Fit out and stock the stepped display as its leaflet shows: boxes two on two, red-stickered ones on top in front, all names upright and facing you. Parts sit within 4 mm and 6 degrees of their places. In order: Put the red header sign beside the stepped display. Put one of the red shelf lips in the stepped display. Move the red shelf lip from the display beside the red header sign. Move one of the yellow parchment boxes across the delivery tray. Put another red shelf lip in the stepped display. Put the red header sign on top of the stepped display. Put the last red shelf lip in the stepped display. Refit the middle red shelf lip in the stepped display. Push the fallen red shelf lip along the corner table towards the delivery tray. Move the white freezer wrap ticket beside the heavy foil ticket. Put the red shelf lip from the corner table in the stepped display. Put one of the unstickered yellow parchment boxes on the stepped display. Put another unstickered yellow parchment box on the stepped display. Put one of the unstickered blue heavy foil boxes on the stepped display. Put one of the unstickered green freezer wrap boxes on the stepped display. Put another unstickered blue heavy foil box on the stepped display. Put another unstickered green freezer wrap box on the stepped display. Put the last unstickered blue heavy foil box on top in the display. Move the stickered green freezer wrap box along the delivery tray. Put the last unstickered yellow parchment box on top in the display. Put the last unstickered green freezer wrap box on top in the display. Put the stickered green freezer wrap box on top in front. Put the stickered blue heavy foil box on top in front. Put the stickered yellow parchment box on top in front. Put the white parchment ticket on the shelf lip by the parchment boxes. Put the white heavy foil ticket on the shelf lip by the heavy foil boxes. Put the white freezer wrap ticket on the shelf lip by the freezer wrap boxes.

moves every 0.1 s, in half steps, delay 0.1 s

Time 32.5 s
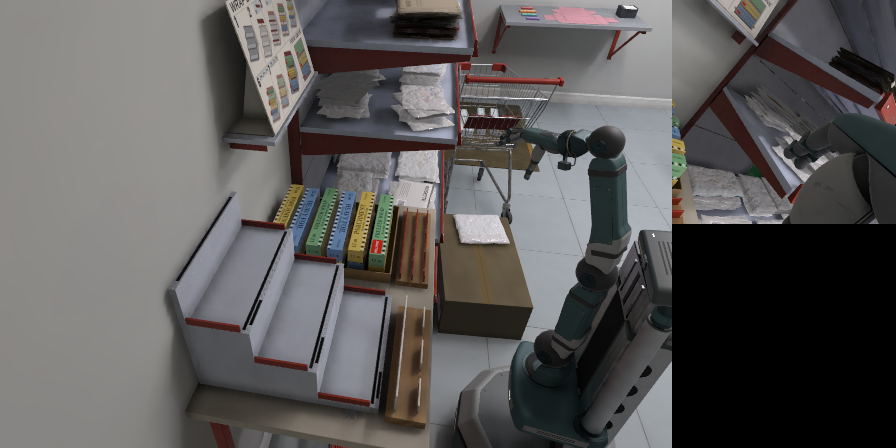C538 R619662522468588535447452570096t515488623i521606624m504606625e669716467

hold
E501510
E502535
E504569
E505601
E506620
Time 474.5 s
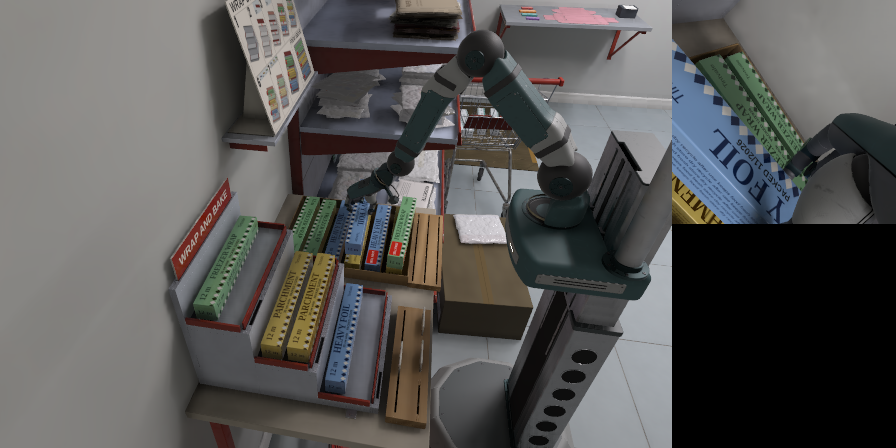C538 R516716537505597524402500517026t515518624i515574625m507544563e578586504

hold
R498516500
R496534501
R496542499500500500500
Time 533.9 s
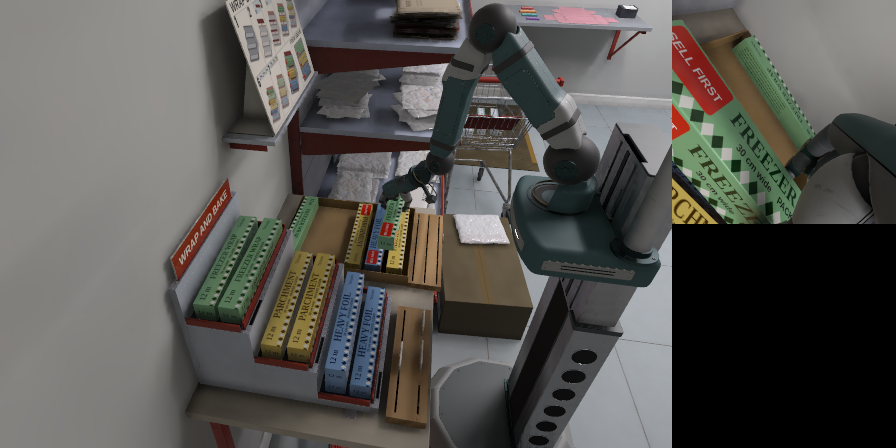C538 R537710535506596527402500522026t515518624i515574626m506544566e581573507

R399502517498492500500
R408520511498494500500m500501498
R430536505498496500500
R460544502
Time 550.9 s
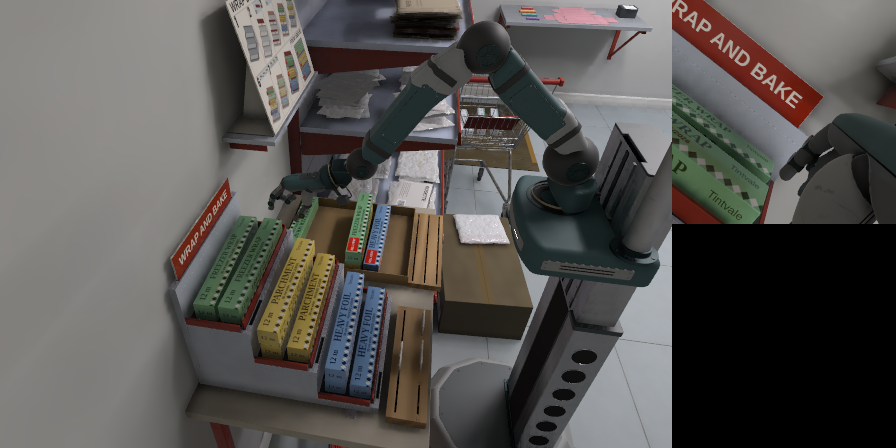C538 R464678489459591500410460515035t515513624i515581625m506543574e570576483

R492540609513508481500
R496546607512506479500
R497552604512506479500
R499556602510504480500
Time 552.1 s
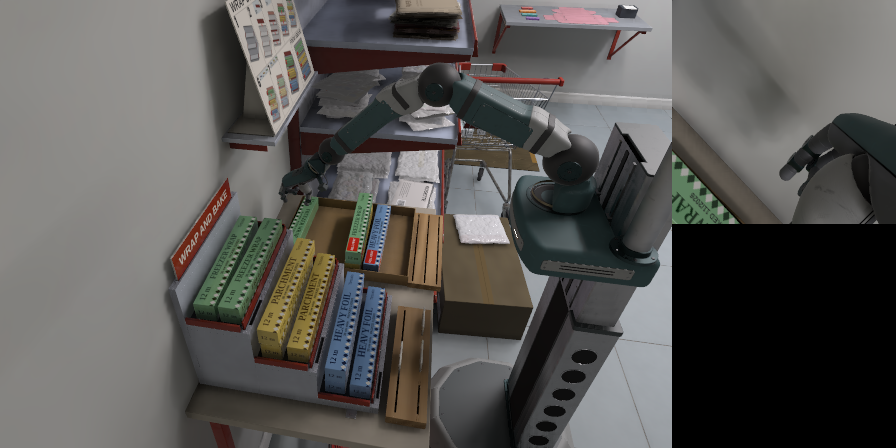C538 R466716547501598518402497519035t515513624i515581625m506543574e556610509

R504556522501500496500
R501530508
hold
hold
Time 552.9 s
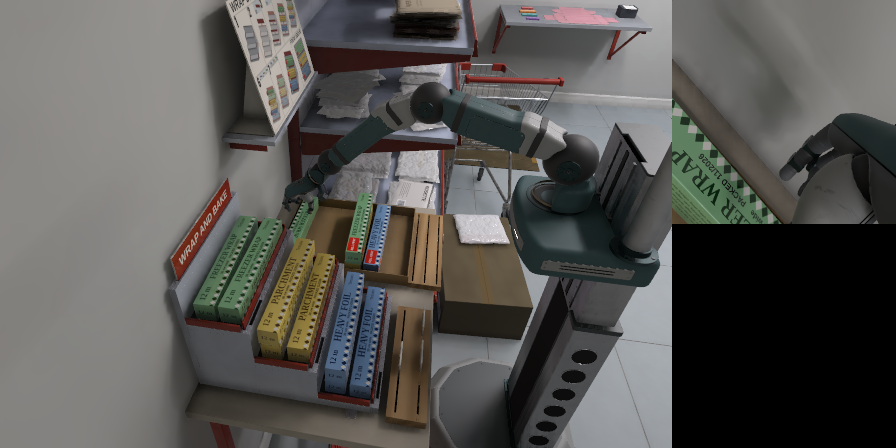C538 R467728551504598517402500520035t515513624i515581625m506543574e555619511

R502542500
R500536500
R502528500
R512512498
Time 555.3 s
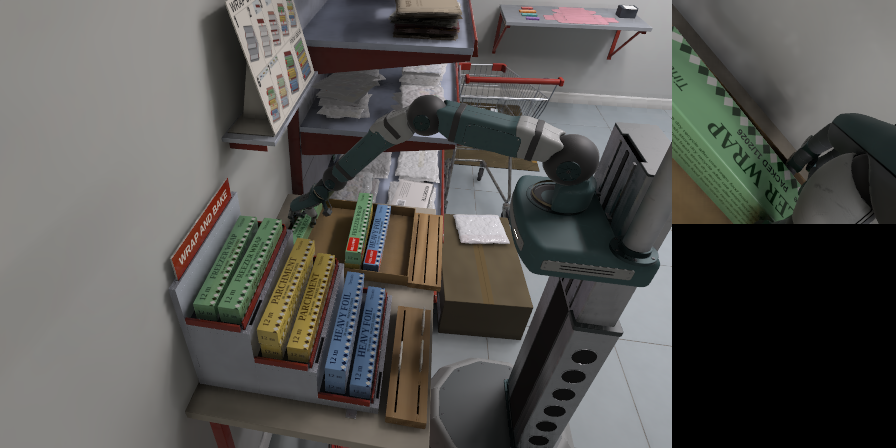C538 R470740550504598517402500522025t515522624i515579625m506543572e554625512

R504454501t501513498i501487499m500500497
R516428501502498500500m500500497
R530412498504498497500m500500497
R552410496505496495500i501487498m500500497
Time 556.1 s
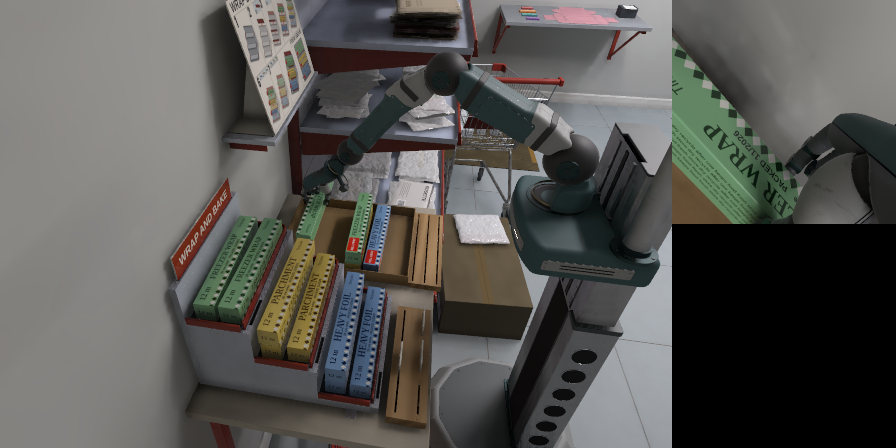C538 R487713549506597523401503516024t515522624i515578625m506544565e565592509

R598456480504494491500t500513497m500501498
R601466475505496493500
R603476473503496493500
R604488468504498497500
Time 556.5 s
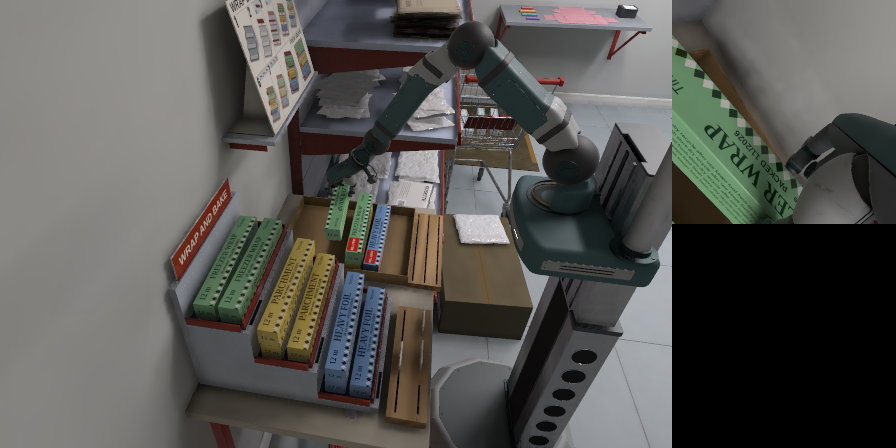C538 R507705544509596527401506512024t515522624i515578625m506545563e576577506

R604502466502502500500
R595524466501508506500
R580544471500512510500
R550552483500510508500
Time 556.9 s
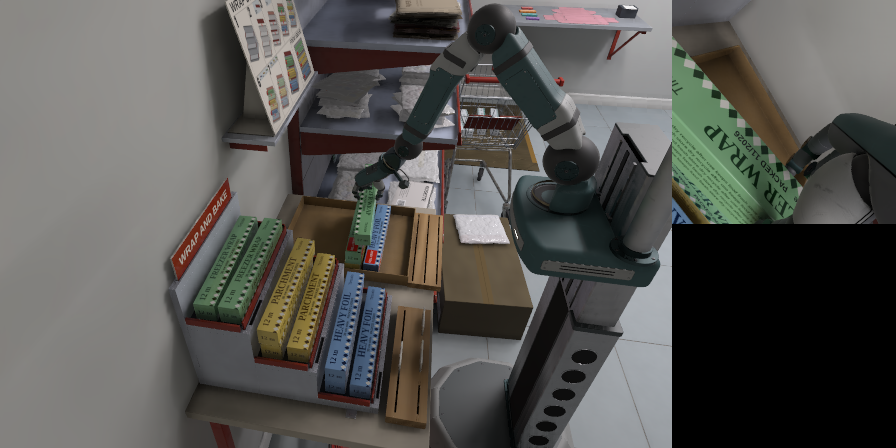C538 R527707537507596528401503515024t515522624i515578625m506545563e580574506

R523548492499506504500
R508530499
hold
hold
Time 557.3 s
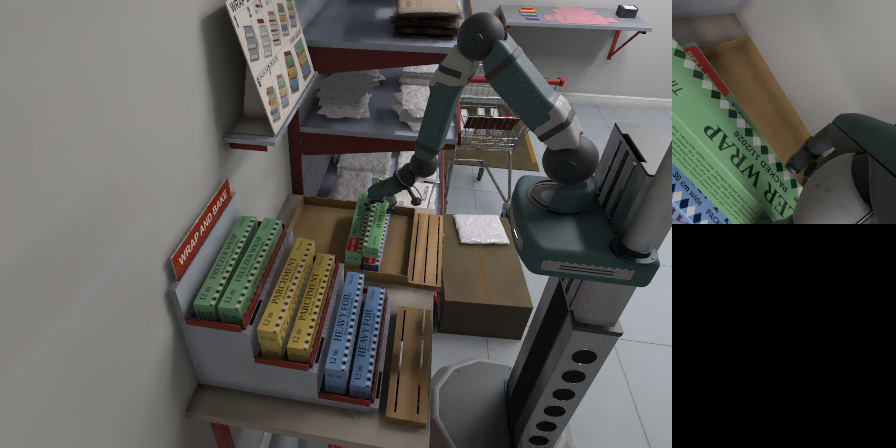C538 R532715535505596527402500519024t515522624i515578625m506545563e576578508

hold
R500510498500498498500
R500524498501496496500
R500530498
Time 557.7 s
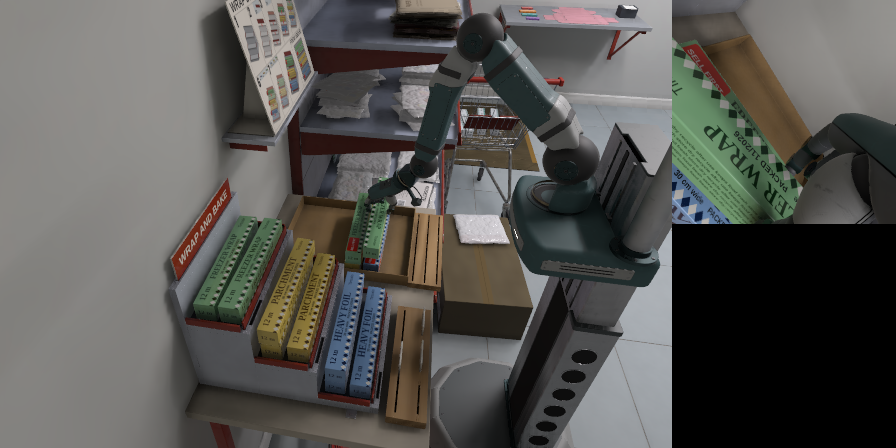C538 R532717535506596527402501518024t515522624i515578625m506545563e575580509

R500530500
R500532502502498500500
R501534506
R503532507502500500500
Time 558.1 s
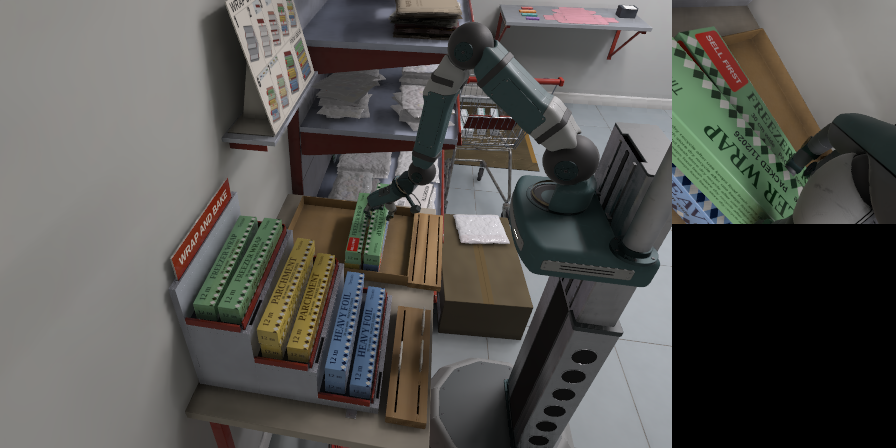C538 R532723536507596529401502516024t515522624i515578625m506545563e571586511

R503526506502500502500
R501514504
hold
hold
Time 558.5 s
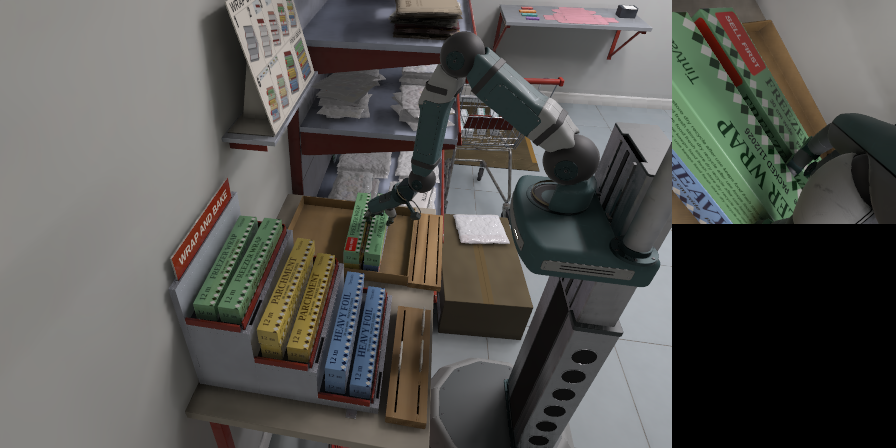C538 R532728537506595530401501516024t515522624i515578625m506545563e569589513

hold
hold
hold
Rt501507499i501494500
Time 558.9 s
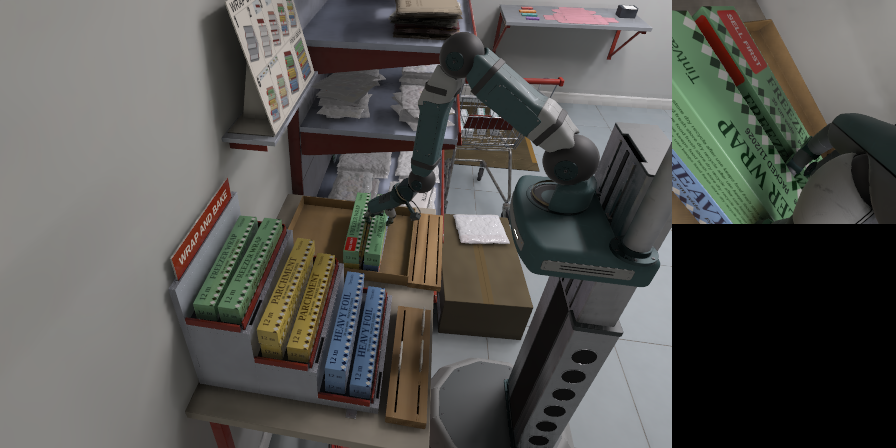C538 R532728537506595530401501516024t515522624i515578625m506545563e569589513

Rt501500500i500499500
Rt500498500i500502500
Rt500497500i500503500
hold
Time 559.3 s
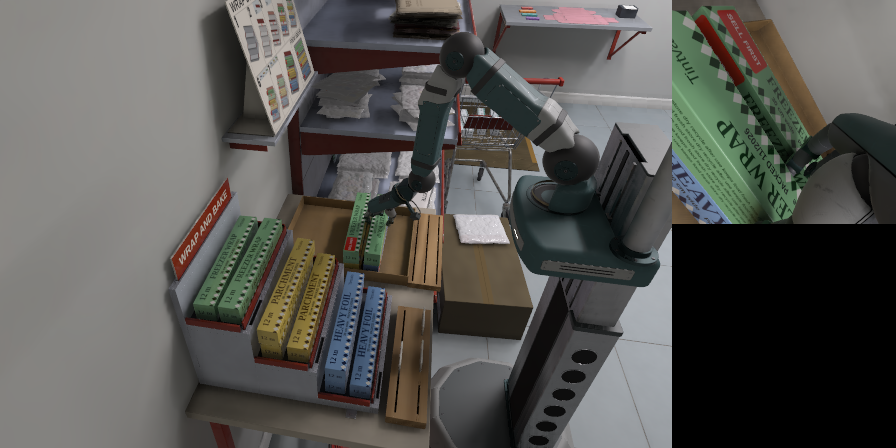C538 R532728537506595530401501516028t515520625i515580626m506545563e569589513

Ri500502500
hold
Ri500502500
hold
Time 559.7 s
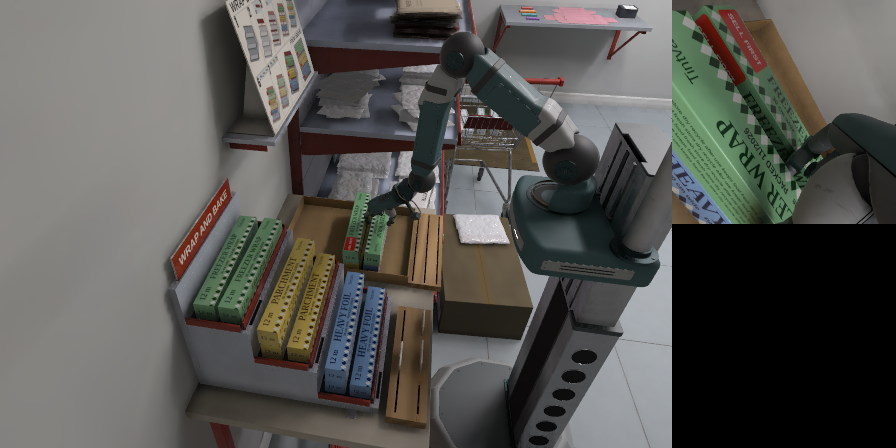C538 R532728537506595530401501516029t515518624i515581626m506545563e570589513

hold
R500482500496502499500t500498500i500504500
R498466498491508498500i500504499
R495464497479522498500
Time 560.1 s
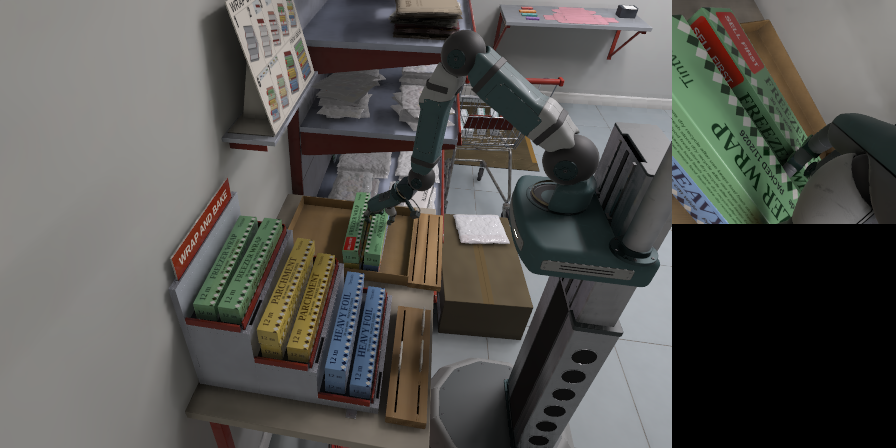C538 R532724537507596527402502518032t515517624i515584625m506545563e572586512

R491476494469534498500t500498500i500501500m500500501
R489484494465542496500t500496500i500496501m500499505
R490490492464544494500m500498507
R490490492464546494500i500496500m500499507
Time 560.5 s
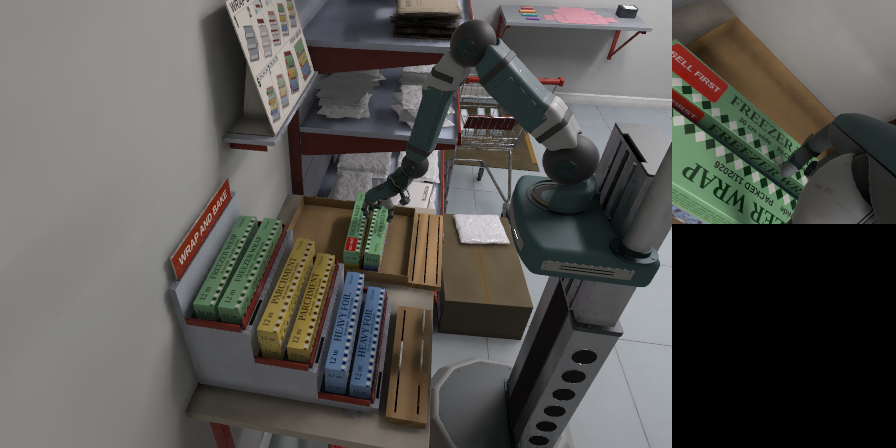C538 R530721534514599501410512543034t515514625i515582626m506543567e574581510

R490492492466548492500m500500506
R493492493468548492500
R493494495470550491500m500501503
R495494495472550491500
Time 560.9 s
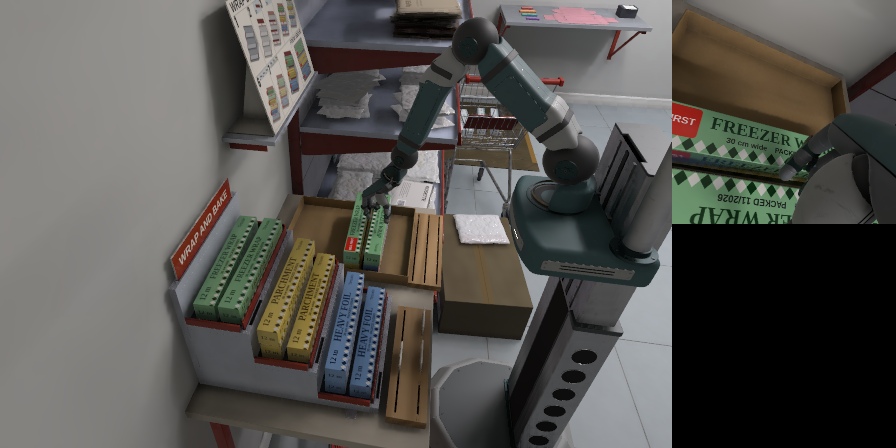C538 R529719531514595473431529566034t515513624i515581625m506543573e575581510

R495494495473550489500m500500501
R497494496475550486500
R497494496477552486500
R498496498481552485500
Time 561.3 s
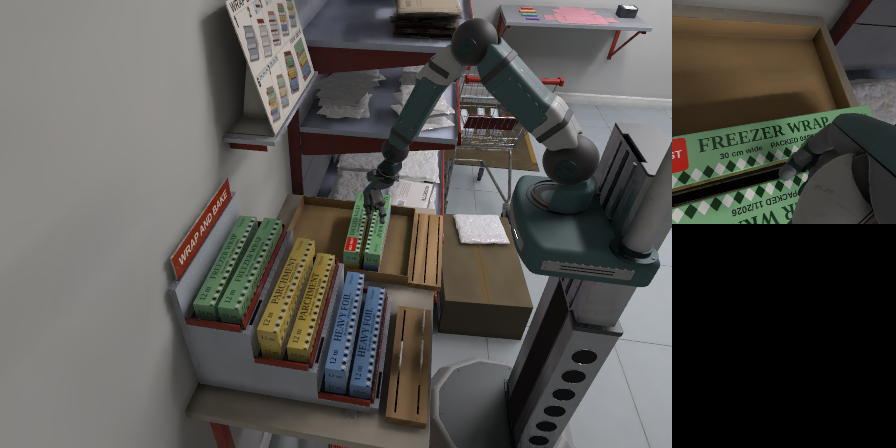C538 R528718529509587452462547580034t515513624i515581625m506543574e574581510

R500496498483552485500
R500494498485552483500
R500494500485552483500
R502494500486552480500
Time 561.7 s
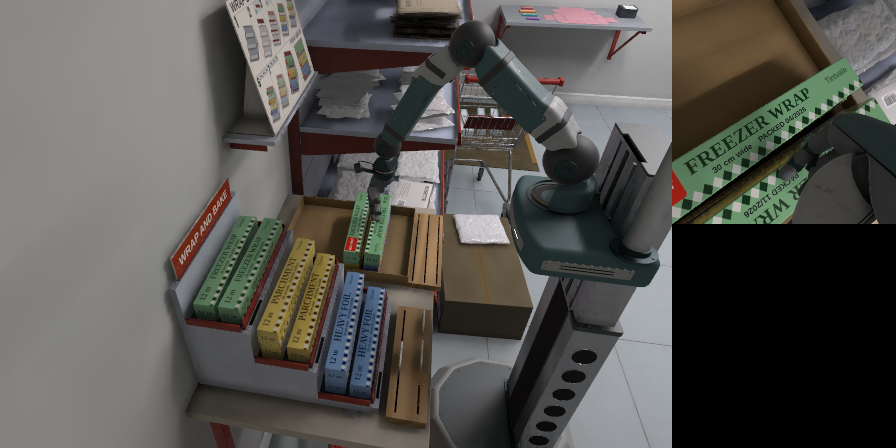C538 R527716529498581441500559581034t515513624i515581625m506543574e573583511

R504496501488552480500
R504496501492552479500
R503494504494554477500
R505494503493552475500
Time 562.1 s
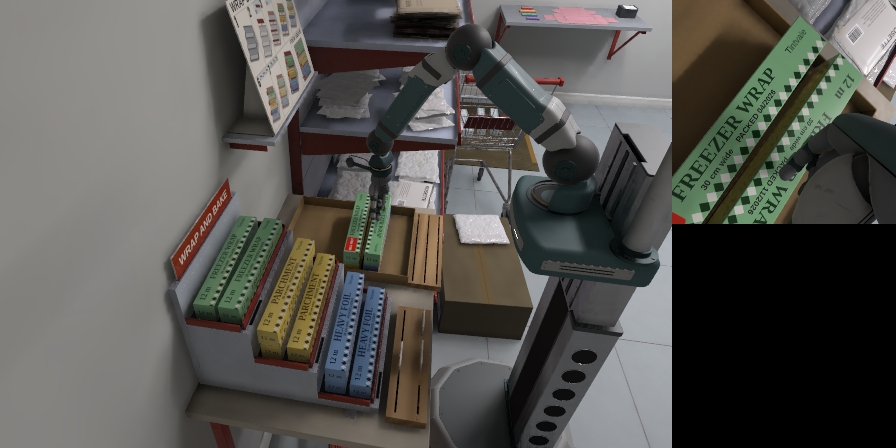C538 R528715529486578439538561569034t515513624i515581625m506543574e572585512

R505494503495552474500
R505494505499550474500
R505494505501550473500
R507494507503550471500
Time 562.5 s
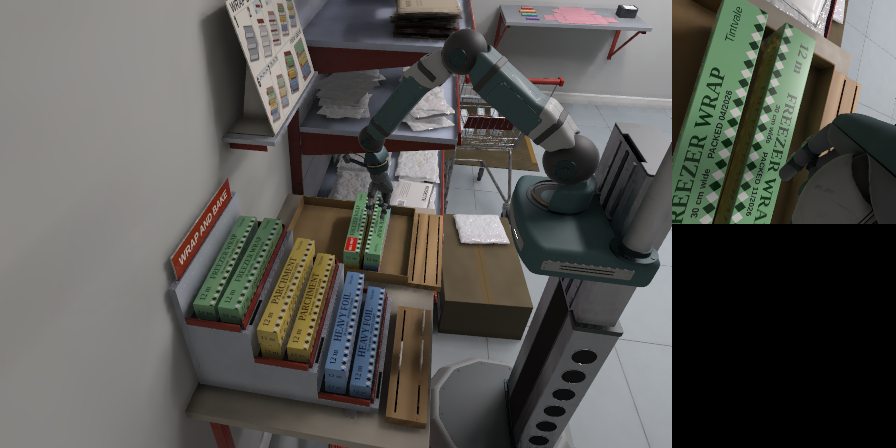C538 R529714530479580444571552548034t515513624i515581625m506543574e570588513

R507494507502550469500
R506494509504548469500
R506496509506548468500
R506494509510546468500
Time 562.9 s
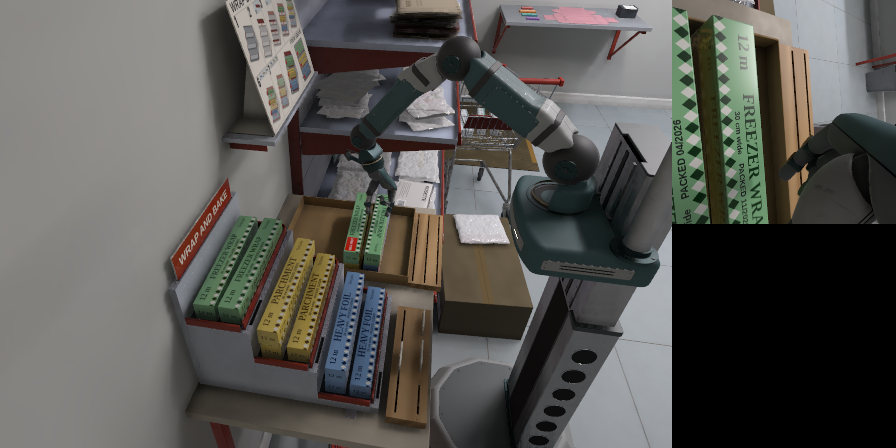C538 R530713533479587455593532520034t515513624i515581625m506543574e568593515

R508496509510546466500
R506498511512542465500
R506502511512538467500
R506508509511530473500
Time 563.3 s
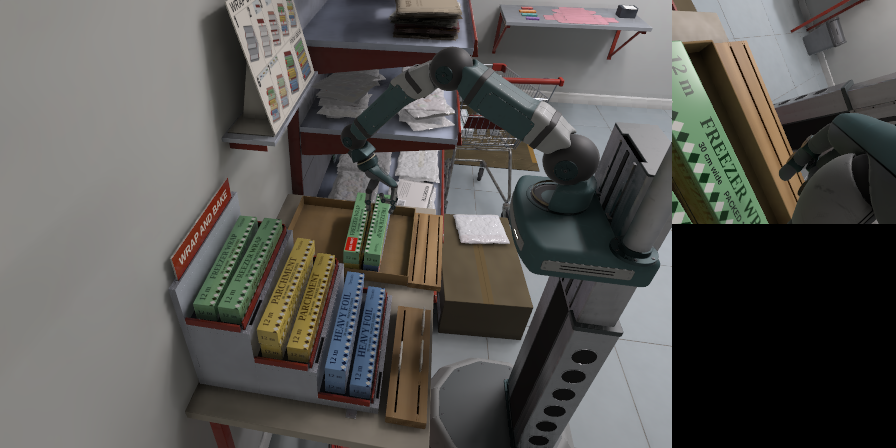C538 R532713535489594467599508491034t515513624i515581625m506543574e565600517

R503512506509522482500
R501508504504510491500
hold
hold
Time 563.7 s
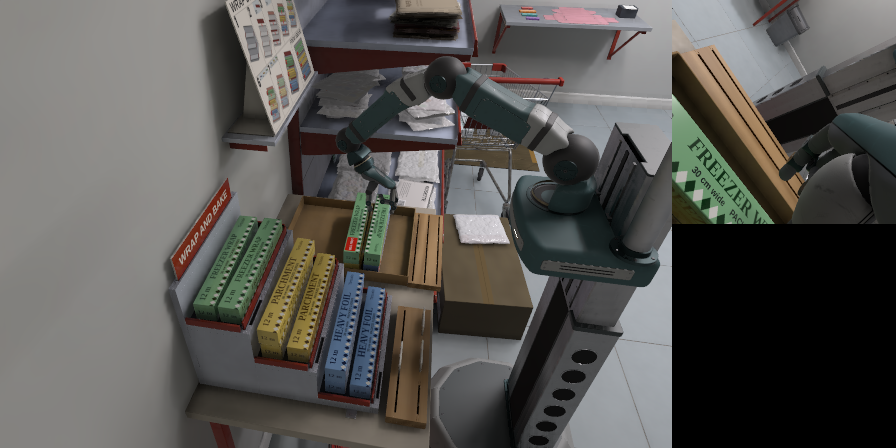C538 R532714536494596472598500481034t515513624i515581625m506543574e563604518

R502500500500500500500
R500504500
R498516500
R496532501
R496542501
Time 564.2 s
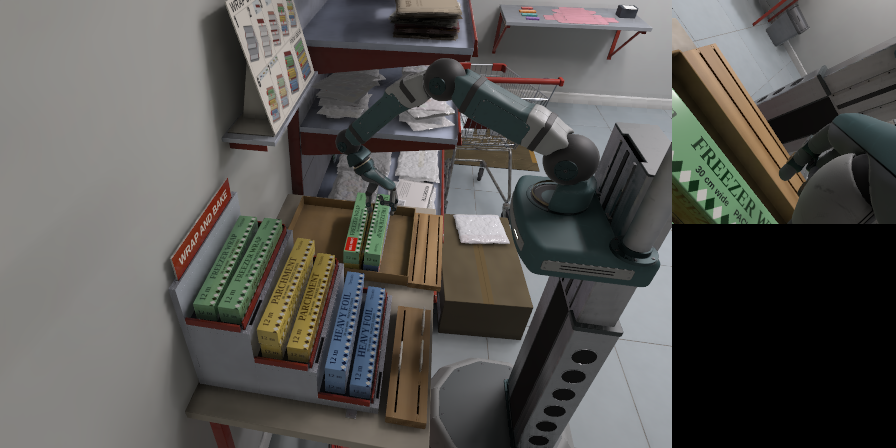C538 R532717536495596472598500481034t515513624i515581625m506543574e562607518

R498544500
R500536500
R500526500
R506514499
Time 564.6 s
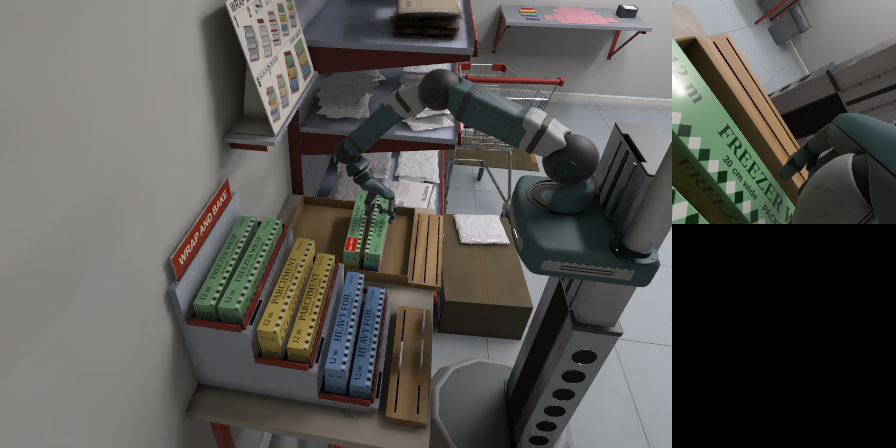C538 R532725536495596472598500481034t515513624i515581625m506543574e561613519

R510506498
R506510499
R502518500
R498514498
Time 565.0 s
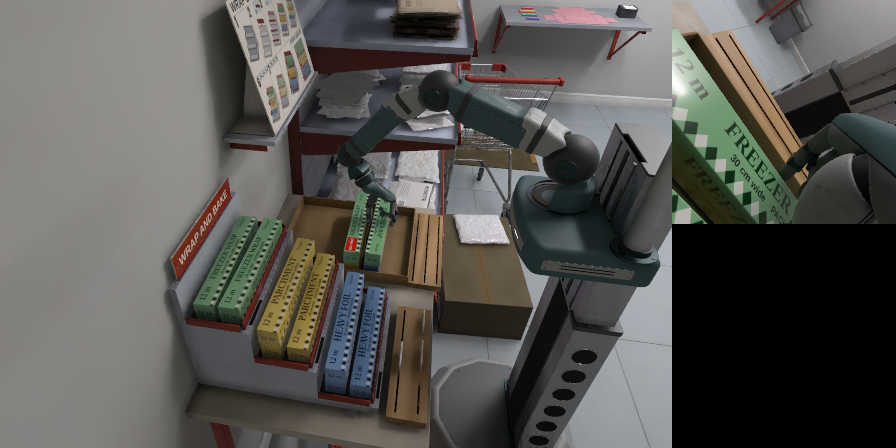C538 R533728536494596472598500481035t515512624i515581625m506543574e561614519

hold
R500500500
hold
Rt500505500i500495500
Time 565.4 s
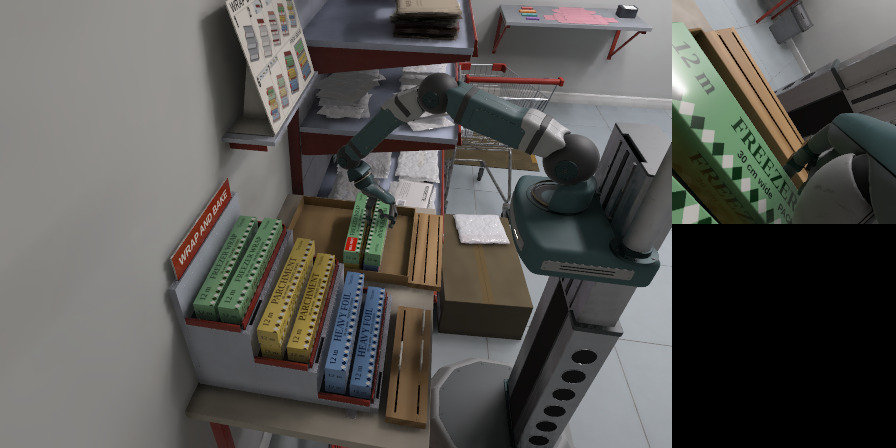C538 R533728536494596472598500481034t515513624i515581625m506543574e560614519

hold
Rt501500500i500495500
Rt500498500i500495500
Ri500495500
Rt500501500i500499500
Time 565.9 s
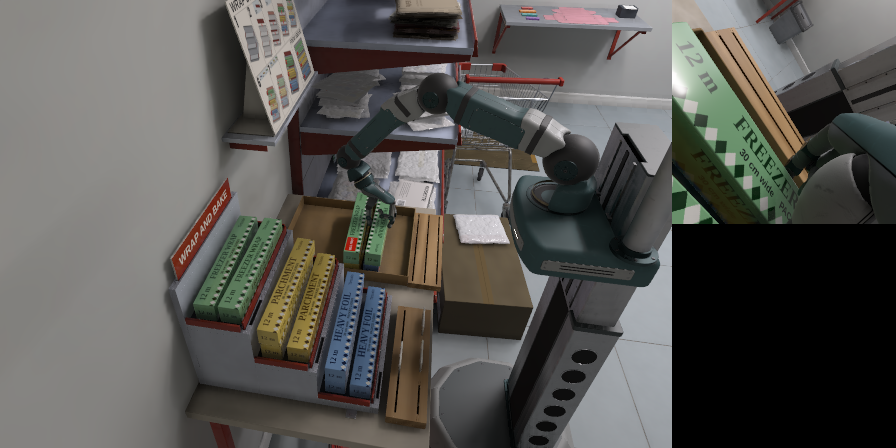C538 R533728536494596472598500481030t515513625i515574626m506543574e560614519

Rt500507499i500495499m500500499
Rt501512499i501490498m500500497
R500496500t501514498i502487497
R502476498m500500497
R503450493500498502500t500514498i501486497m500500497
R506422477501494506500m500500497
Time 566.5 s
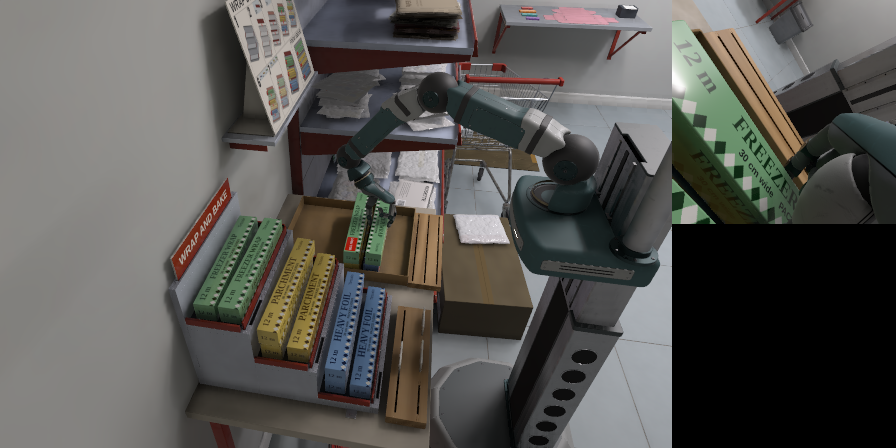C538 R533725536494596472598500481027t516516624i516572625m506543571e561610519

R508406456502488510500m500500497
R508404435503480516500
R506412422504472522500t501514498i502487498m500500497
R499420417501464528500
